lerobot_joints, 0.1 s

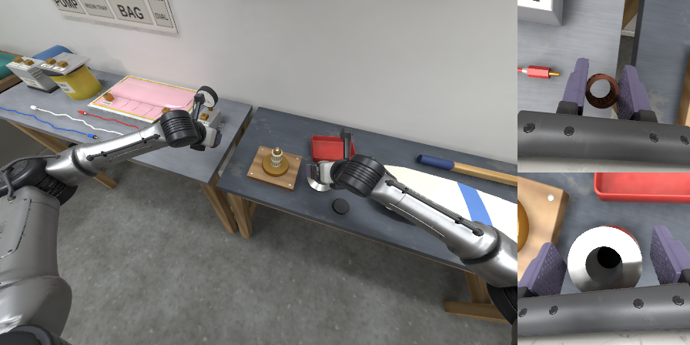R joints 78 33 -84 105 51 -65 -130, 593 -59 64, 56 29 -78, 46 -89 0, 93. L joints 66 62 -66 114 50 -71 -128, 573 326 81, 63 0 -78, 0 -100 0, 33. Torso joints 218. Base. Head 21 57. Camera 225 25 534, 50 19 -84, 36 -93 0
{"right_j1.pos": 78.2, "right_j2.pos": 32.5, "right_j3.pos": -84.1, "right_j4.pos": 105.1, "right_j5.pos": 51.1, "right_j6.pos": -65.1, "right_j7.pos": -129.6, "right_grip.pos": 99, "left_j1.pos": 65.8, "left_j2.pos": 62.0, "left_j3.pos": -66.5, "left_j4.pos": 113.9, "left_j5.pos": 50.4, "left_j6.pos": -70.7, "left_j7.pos": -127.6, "left_grip.pos": 35, "t1.pos": 218.4, "forward.pos": 0.0, "left.pos": 0.0, "turn_left.pos": 0.0, "pan.pos": 20.8, "tilt.pos": 57.4}

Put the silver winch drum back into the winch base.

{"right_j1.pos": 77.9, "right_j2.pos": 32.5, "right_j3.pos": -84.3, "right_j4.pos": 105.1, "right_j5.pos": 50.6, "right_j6.pos": -64.8, "right_j7.pos": -129.5, "right_grip.pos": 57, "left_j1.pos": 65.8, "left_j2.pos": 62.0, "left_j3.pos": -66.5, "left_j4.pos": 113.9, "left_j5.pos": 50.4, "left_j6.pos": -70.7, "left_j7.pos": -127.6, "left_grip.pos": 0, "t1.pos": 218.5, "forward.pos": 0.0, "left.pos": 0.0, "turn_left.pos": 0.0, "pan.pos": 20.7, "tilt.pos": 57.3}
